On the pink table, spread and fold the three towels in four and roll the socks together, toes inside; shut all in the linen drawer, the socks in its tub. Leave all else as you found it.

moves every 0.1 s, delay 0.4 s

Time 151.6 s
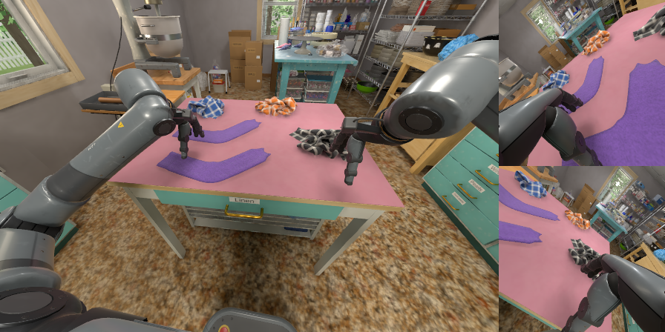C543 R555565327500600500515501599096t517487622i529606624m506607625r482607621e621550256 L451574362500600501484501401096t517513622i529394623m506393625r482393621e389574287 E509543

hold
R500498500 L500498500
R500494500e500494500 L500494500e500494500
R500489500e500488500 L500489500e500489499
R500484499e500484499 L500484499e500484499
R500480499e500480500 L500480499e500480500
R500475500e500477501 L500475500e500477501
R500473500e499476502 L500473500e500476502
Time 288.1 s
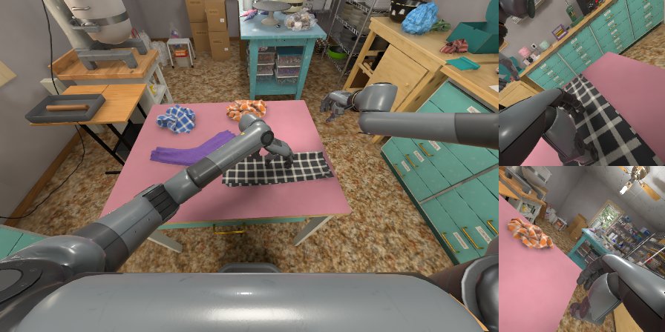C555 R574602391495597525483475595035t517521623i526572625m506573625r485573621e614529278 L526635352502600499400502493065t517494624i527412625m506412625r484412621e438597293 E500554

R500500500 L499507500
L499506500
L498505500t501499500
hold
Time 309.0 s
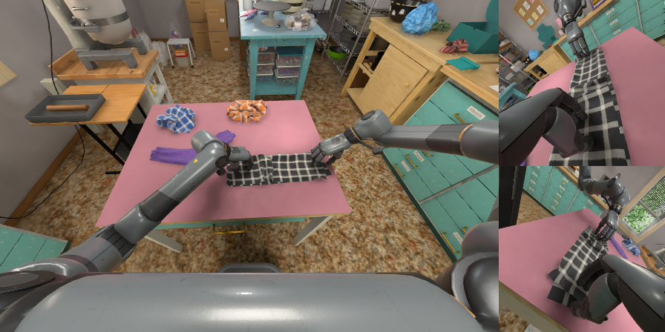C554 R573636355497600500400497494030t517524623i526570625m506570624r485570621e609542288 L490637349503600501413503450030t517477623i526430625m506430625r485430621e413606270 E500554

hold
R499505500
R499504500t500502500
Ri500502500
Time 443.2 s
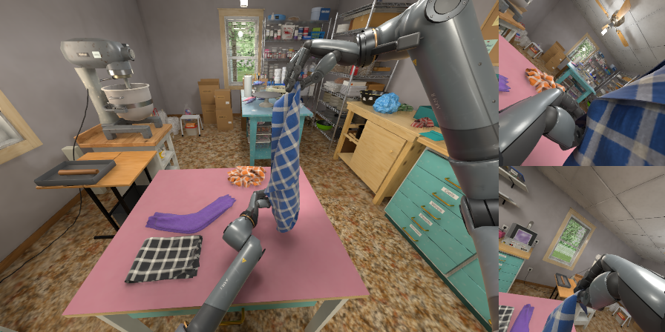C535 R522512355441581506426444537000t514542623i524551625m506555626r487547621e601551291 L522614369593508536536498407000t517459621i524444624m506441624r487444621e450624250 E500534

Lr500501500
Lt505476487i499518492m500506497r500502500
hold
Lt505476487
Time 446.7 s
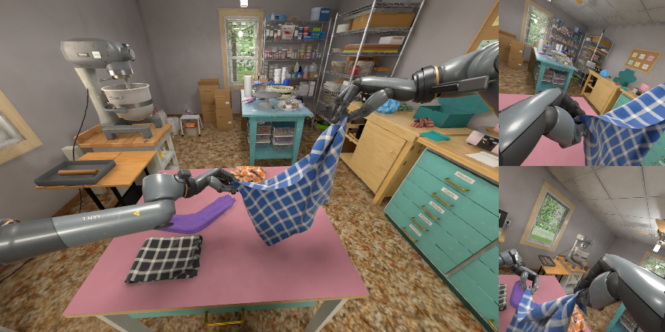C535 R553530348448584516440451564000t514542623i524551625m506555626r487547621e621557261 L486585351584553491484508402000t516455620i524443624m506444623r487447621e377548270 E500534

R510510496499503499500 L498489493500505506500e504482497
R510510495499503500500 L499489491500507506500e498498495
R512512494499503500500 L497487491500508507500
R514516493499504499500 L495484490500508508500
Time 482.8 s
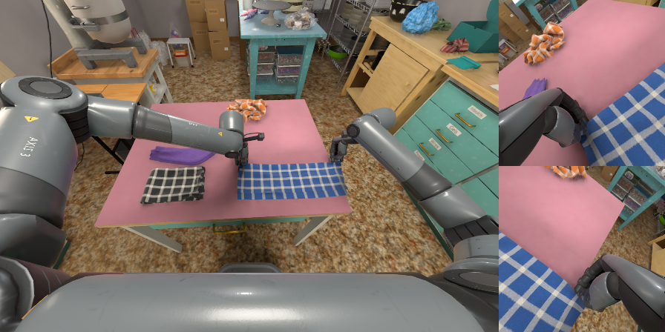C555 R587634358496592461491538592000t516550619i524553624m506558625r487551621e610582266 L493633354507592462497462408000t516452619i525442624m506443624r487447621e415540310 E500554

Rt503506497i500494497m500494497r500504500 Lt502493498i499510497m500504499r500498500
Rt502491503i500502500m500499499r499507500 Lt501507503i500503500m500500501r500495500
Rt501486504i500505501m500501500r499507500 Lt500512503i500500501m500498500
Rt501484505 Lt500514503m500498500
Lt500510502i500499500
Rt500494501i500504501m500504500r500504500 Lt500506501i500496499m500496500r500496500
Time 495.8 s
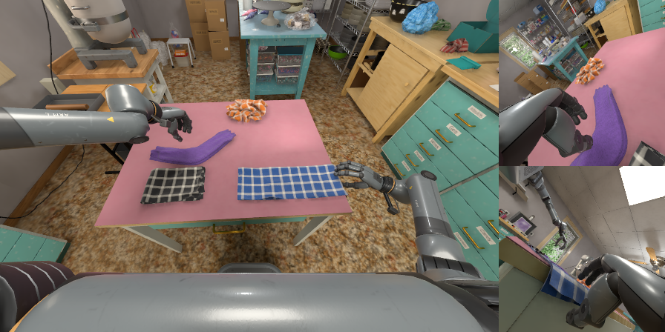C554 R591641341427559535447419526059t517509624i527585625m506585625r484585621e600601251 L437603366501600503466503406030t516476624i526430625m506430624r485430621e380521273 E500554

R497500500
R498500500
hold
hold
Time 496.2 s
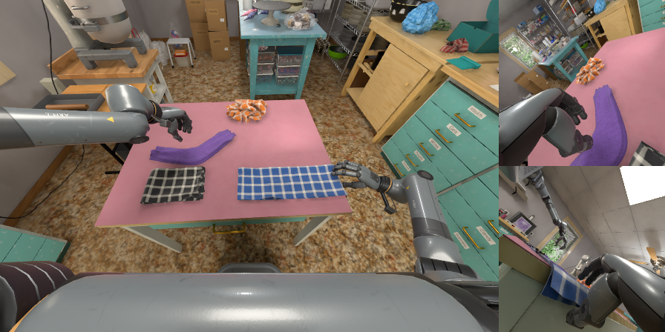C554 R589642342427559535447419526059t517509624i527585625m506585625r484585621e599602250 L437603366501600503466503406030t516476624i526430625m506430624r485430621e380521273 E500554

R501499499t500501500i500499500m500498500r500498500
R502498499t500502500m500499500r500495500
R502498499t500514498i499493499m500496499
R502498499t500503500i500496500m500495500
R502498499t500503500i500495500m500495500r500497500e504497499
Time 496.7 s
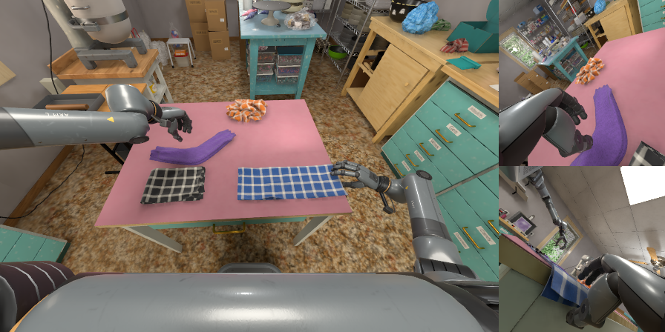C555 R588641342427559535447419526059t517509624i527584625m506584625r484585621e599602250 L437603366501600503466503406030t516476624i526430625m506430624r485430621e380521273 E500554

R502498499t500506500i500496500m500498500r501494500
R502498499t501519497i499490499m500496499
R502498499t500502500i500496500m500495500
R502498499t500498500i500498500r500497500
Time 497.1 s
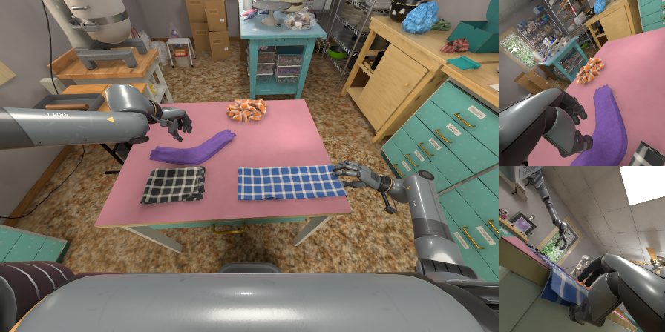C554 R589641341427559535447419526048t517515624i526579625m506579625r484580621e600601250 L437603366501600503466503406030t516476624i526430625m506430624r485430621e380521273 E500554

R503498500t499496501i500498500m500496500r500495500
R503498500t500501500i500498500m500499500r501494500
R502498499t501510498i500494499m500498499
R502498499t500501500i500499500m500498500
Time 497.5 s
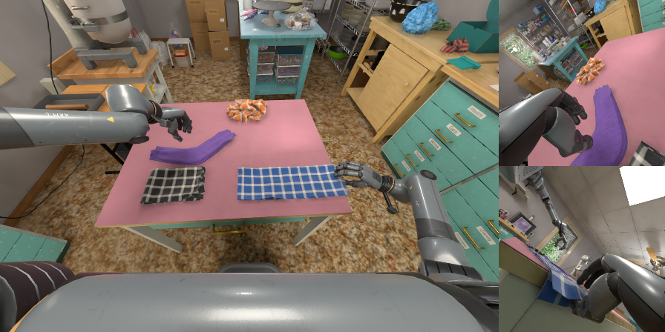C554 R590640341427559535447419526034t517523623i526573625m506574624r485574621e600601249 L437603366501600503466503406030t516476624i526430625m506430624r485430621e380521273 E500554

R503498499t500502501i500496501m500496501r500496500
Rt499500501
R502499499t500503500i500495500m500495500r500495500
R503499499t500504500i500496500m500494500
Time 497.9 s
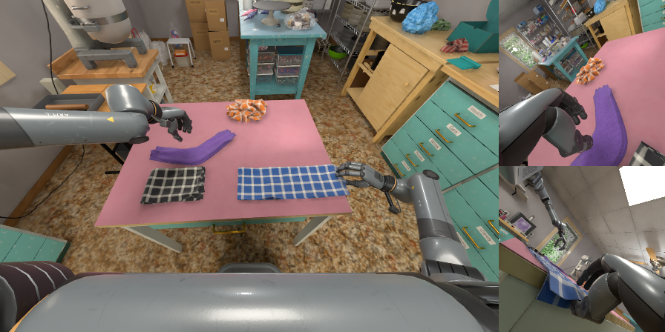C554 R591639341427559535447419526026t518528622i525568624m506572624r486568621e601600249 L437603366501600503466503406030t516476624i526430625m506430624r485430621e380521273 E500554

R503499499t500504500i499494500m500494500r500496500
R502499500t500503500m500495500
R502499500t500504500i500495500m500494500r500495500
R502499499t500504500
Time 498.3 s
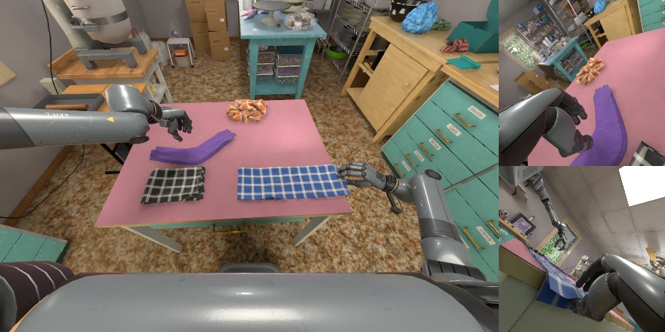C554 R592639340427559535447419526020t517529623i525564625m506566625r486563621e601600249 L437603366501600503466503406030t516476624i526430625m506430624r485430621e380521273 E500554

Rt500504500i500495499m500494499r500495500
R501500499t500504500i499493499m500494499r501494500
R501500499t500504500m500495500r501494500
Rt500504500i500495500m500496500r501494499
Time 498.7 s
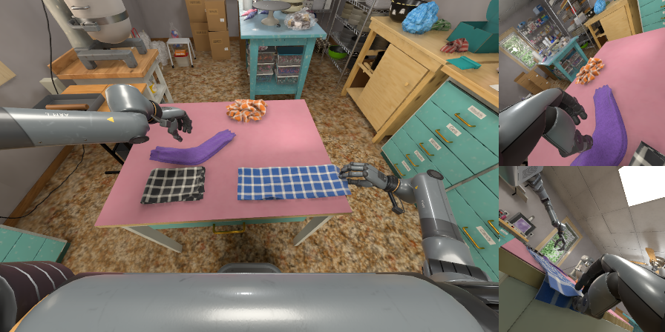C555 R593638340427559535447419526009t517533624i525559625m506559625r486558621e602600249 L437603366501600503466503406030t516476624i526430625m506430624r485430621e380521273 E500554

Rt500505500i500495500m500495500r501494499
Rt500505500i500494499m500495500
Rt500507500m500495500r500498500
Rt501513496i499492497m500497498
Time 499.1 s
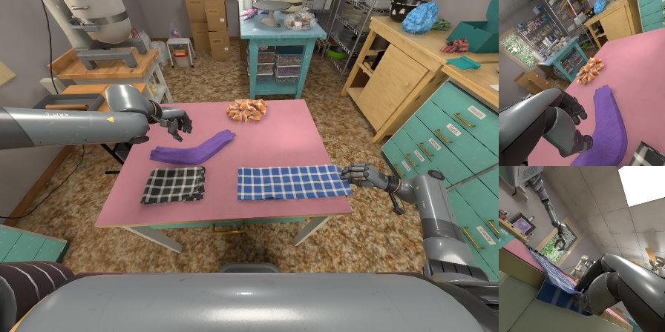C554 R593638340427559535447419526000t517537624i524553625m506553625r487551621e602600249 L437603366501600503466503406030t516476624i526430625m506430624r485430621e380521273 E500554

Rt503527489i499484493m500492496
Rt505538481i498476489m500488494
Rt506539480i498476488m500488493
Rm500488493
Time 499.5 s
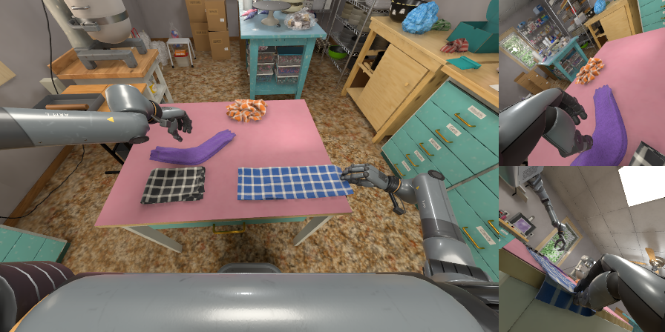C554 R593638340427559535447419526000t516538625i524552625m506550625r487548621e602600249 L437603366501600503466503406030t516476624i526430625m506430624r485430621e380521273 E500554

Rt507536481
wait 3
Rt507534483i498480490m500489494
R500499501t505523490i499487494m500493496r500502500
R499499501t503504498i500502499m500504499r499508500
R499500501t502500500i500503500m500503499r500505500
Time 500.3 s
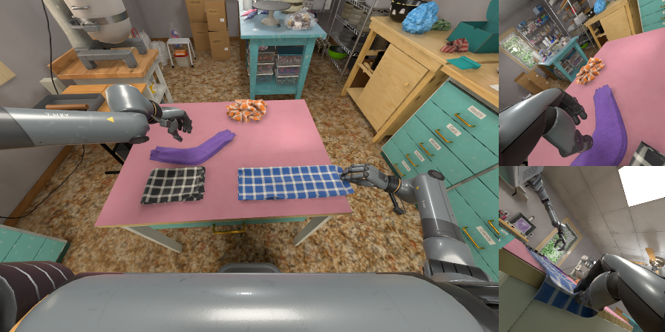C554 R593638340427559535447419526000t514541624i524549625m506550625r487548621e602600249 L437603366501600503466503406030t516476624i526430625m506430624r485430621e380521273 E500554

R499501500t503494500i501508500m500508499r499508500
R499501501t503496500i500504499m500503499r500502500
R499501501t502492500i501508499m500508500r499507500
R499501501t500497500i500503500m500502500r500503500
R499501500t499493500i501506500m500506500r499508500
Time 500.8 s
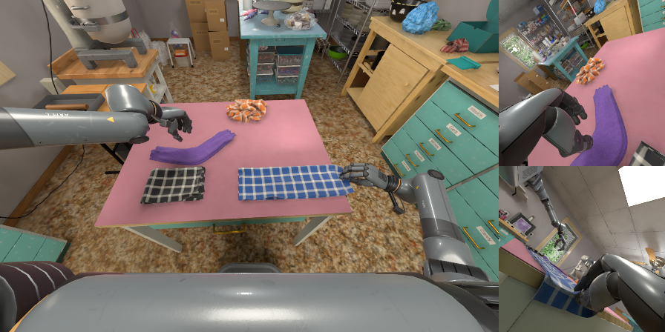C554 R593638340427559535447419526000t516539624i524555625m506555625r487554621e602600249 L437603366501600503466503406030t516476624i526430625m506430624r485430621e380521273 E500554

R499501500t499497500i500502501m500503500r500504500
R499502501t499492500i501507500m500508500r499508500
R499502501t500498500i500502500m500503500r500502500
R499502501t500493500i501507500m500506500r499506500
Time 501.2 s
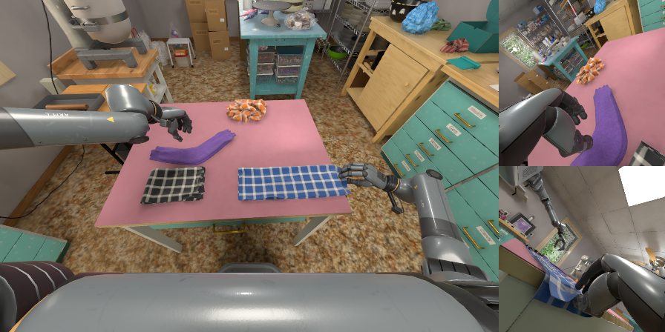C555 R593639341427559535447419526011t517533624i525561624m506560624r486561621e601600250 L437603366501600503466503406030t516476624i526430625m506430624r485430621e380521273 E500554

R499503501t500498500i500502500m500502500r500502500
R498503500t500493500i501507500m500507500r499507500
R498502500t500498500i500502500m500502500r500502500
R499502501t500493500i501507500m500506500r499506500
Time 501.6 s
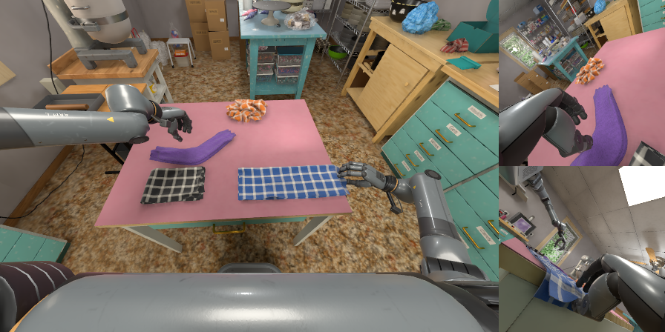C554 R592640341427559535447419526023t517527624i525567624m506567624r486567621e601600250 L437603366501600503466503406030t516476624i526430625m506430624r485430621e380521273 E500554

R499503501t500498500i500502500m500501500r500502500
R499503501t500493500i501506500m500507500r499507500
R499502500t500498500i500501500m500502500r500502500
R498502500t500493500i501506500m500507500r499506500
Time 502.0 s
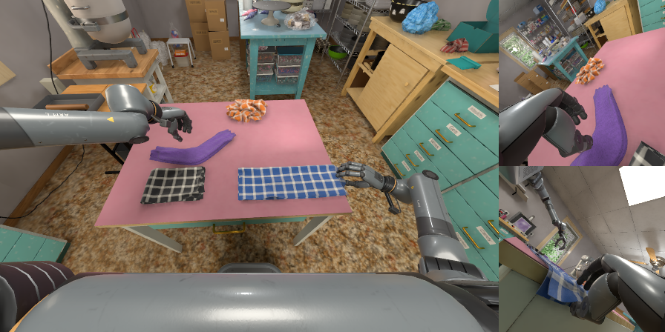C554 R592641341427559535447419526034t517522624i526572625m506572624r485572621e601600251 L437603366501600503466503406030t516476624i526430625m506430624r485430621e380521273 E500554

R498502501t500498500i500502500m500501500r500501500
R498502501t500493500i501507500m500506500r499506500
Rt500491500i501509500m500509500r499509500
R499501500
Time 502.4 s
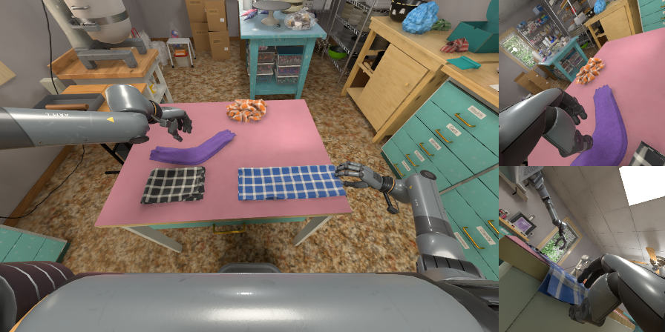C554 R591642342427559535447419526044t517516624i526577625m506578624r485578621e600601252 L437603366501600503466503406030t516476624i526430625m506430624r485430621e380521273 E500554

hold
hold
hold
hold
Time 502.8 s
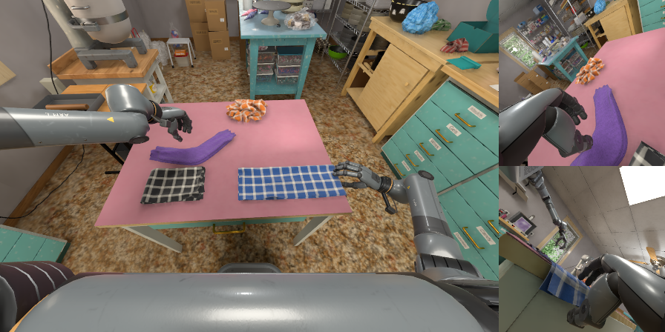C555 R590643342427559535447419526063t516507624i527587625m506587624r484587621e600601252 L437603366501600503466503406030t516476624i526430625m506430624r485430621e380521273 E500554

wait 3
R498500500
R496500500
R495500500
R495500500
R495500500
R494500500
